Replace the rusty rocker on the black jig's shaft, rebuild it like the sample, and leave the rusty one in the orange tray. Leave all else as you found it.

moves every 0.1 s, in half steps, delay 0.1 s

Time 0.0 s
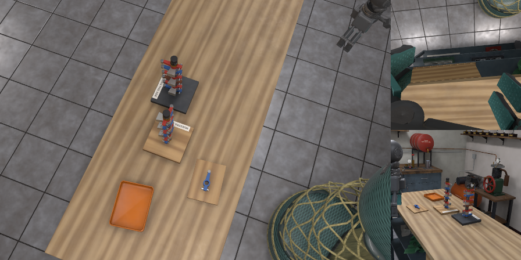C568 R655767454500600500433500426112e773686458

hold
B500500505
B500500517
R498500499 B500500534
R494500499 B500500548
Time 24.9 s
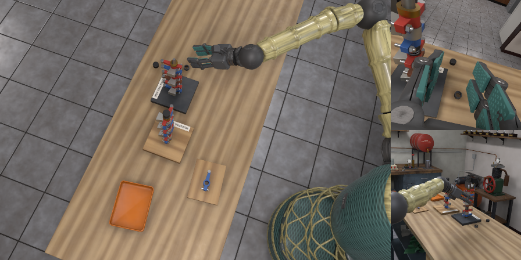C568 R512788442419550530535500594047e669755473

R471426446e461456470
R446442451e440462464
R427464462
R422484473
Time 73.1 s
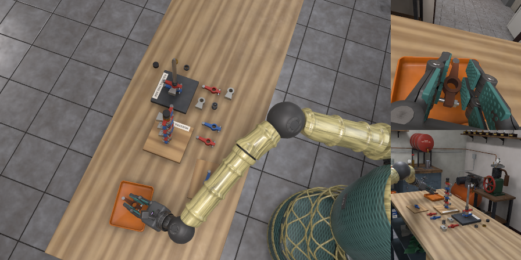C568 R457821307425550544550500586025e580751363

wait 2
R500512500
R500526500
R500532500
R500530500498500499500
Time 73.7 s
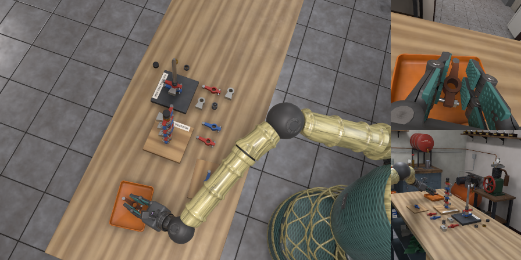C568 R457824307425550544550500586025e580753362

R501524498e494518504
R501518498
R502510501
hold
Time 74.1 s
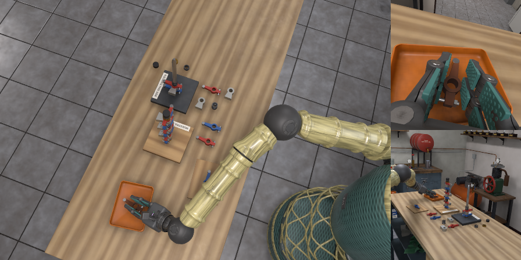C568 R457830307425550544551500586025e578756362

hold
R500500500
hold
hold
R500500500500500500521
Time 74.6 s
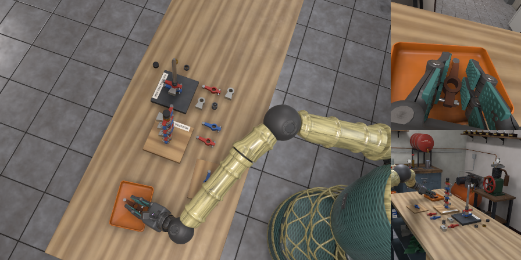C568 R457830307425550544550500586025e578756363

hold
hold
hold
hold
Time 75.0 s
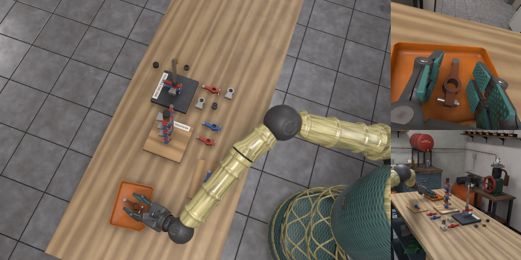C568 R457830307425550544550500586047e578756362

hold
R504490500500504500500
R512472503500508500500
R529458510500516500500e508474497
R551456518500526500500e512468499
R564462524500532500500e512466497
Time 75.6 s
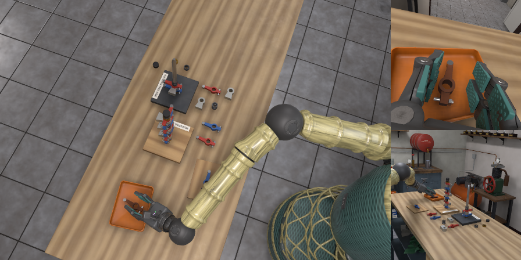C568 R460825309428550548556500583047e579753362

R567472526500536500500e510474494
R566478525500536500500e506482492
R562486524501536498500e504488491
R560486523501536498500e503490490
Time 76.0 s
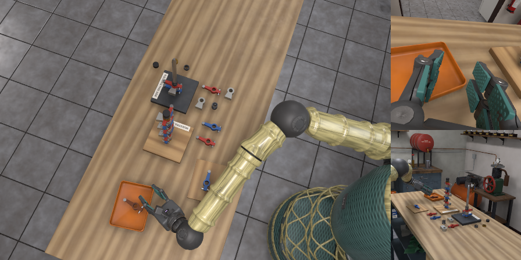C568 R474819314442550564575501567047e582746362

R560488523501536498500e502494492
R560490523500536500500e501496494
R558492522502536501500e501498494
R558492522501538498500e504488487
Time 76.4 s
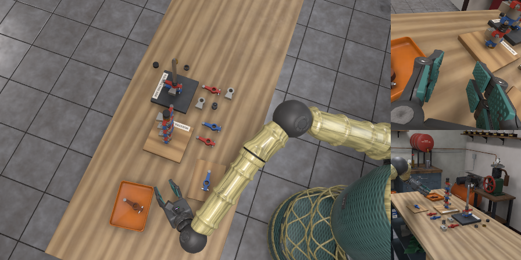C568 R488816319461551577589500545047e583744361

R559494520501536498500e513470473
R561494521500536500500e519458465
R564494520500536500500e518464473
R565496523501536498500e518466477
